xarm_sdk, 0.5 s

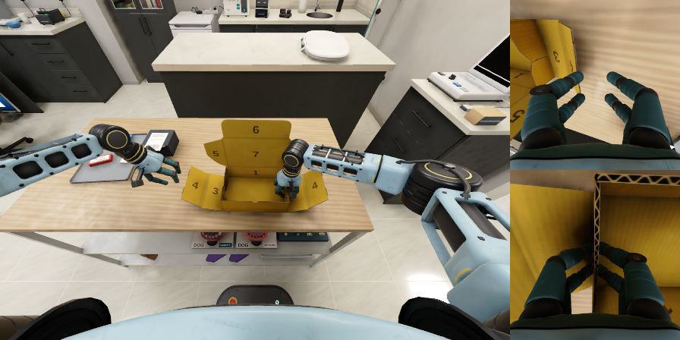R 483 -119 22, 1 1 -100, -1 100 1, 0, tips 18 -6 130, 19 7 130, -19 6 129, -19 -8 129. L 489 301 115, 13 -30 -94, 2 95 -30, 31, tips 19 23 131, 19 -24 131, -19 -23 131, -19 23 131. Base. Head 0 52. Camera 125 2 621, 61 0 -79, 0 -100 0
right.set_servo_cartesian([483.0, -118.9, 22.1, 179.5, 0.4, -179.2])
right.set_gripper_position(0)
right.move_thumb(18.0, -5.9, 129.7)
right.move_index(18.6, 7.5, 130.1)
right.move_middle(-18.6, 6.2, 128.7)
right.move_ring(-18.6, -7.8, 128.9)
left.set_servo_cartesian([489.2, 301.0, 114.5, -162.1, 7.6, -179.0])
left.set_gripper_position(234)
left.move_thumb(18.7, 23.5, 131.0)
left.move_index(18.6, -23.5, 131.1)
left.move_middle(-18.6, -23.1, 131.1)
left.move_ring(-18.6, 23.2, 131.1)
base.move(0.0, 0.0, 0.0)
head.move(-0.1, 52.1)

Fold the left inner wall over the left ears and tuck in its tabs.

right.set_servo_cartesian([481.1, -120.0, 11.2, 179.6, 0.1, -179.2])
right.move_thumb(18.5, 2.3, 126.2)
right.move_index(18.6, -6.3, 124.0)
right.move_middle(-18.6, -3.0, 124.5)
right.move_ring(-18.6, 2.1, 125.0)
left.set_servo_cartesian([490.0, 280.7, 49.9, -143.6, 6.5, -176.6])
left.set_gripper_position(282)
left.move_thumb(18.7, 26.9, 131.4)
left.move_index(18.6, -26.9, 131.1)
left.move_middle(-18.6, -27.5, 131.1)
left.move_ring(-18.6, 27.6, 131.2)
base.move(0.0, 0.1, 0.0)
